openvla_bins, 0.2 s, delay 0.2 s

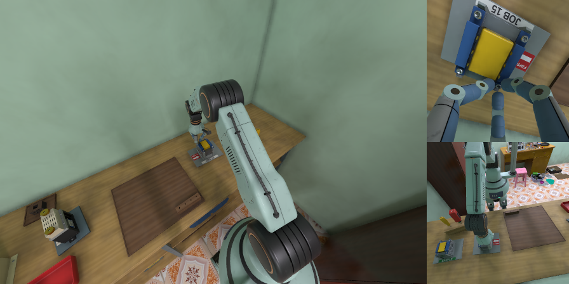R -98 -9 903, 0 68 73, -90 32 -30, 11, tips 0 -14 147, 12 7 146, -12 7 147. Base. Camera 768, 0 -68 -73

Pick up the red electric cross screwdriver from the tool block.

125 127 126 128 128 128 28 128 128 128 128 128 128 128 128 128 128 128 128
